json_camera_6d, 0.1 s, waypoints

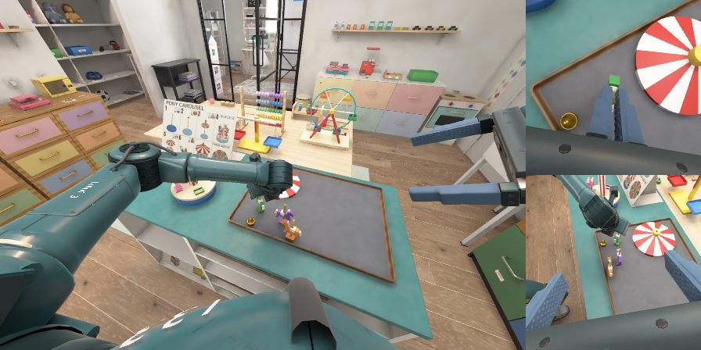R 239 -18 264, -65 12 75, 46 -72 52, 110. L -10 58 613, -24 27 93, 91 -27 31, 5. Base. Camera 559, 0 -75 -66
{"right": {"position": [0.239, -0.018, 0.264], "rotation": [-0.600, -0.687, -0.410, 0.465, -0.717, 0.520], "gripper": 0.110}, "left": {"position": [-0.010, 0.058, 0.613], "rotation": [-0.334, -0.925, 0.181, 0.911, -0.268, 0.313], "gripper": 0.005}, "base": [0.000, 0.000, 0.000]}

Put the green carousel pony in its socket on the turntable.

{"right": {"position": [0.239, -0.017, 0.264], "rotation": [-0.600, -0.687, -0.410, 0.465, -0.717, 0.520], "gripper": 0.110}, "left": {"position": [-0.010, 0.035, 0.593], "rotation": [-0.335, -0.924, 0.181, 0.911, -0.269, 0.312], "gripper": 0.000}, "base": [0.000, 0.000, 0.000]}
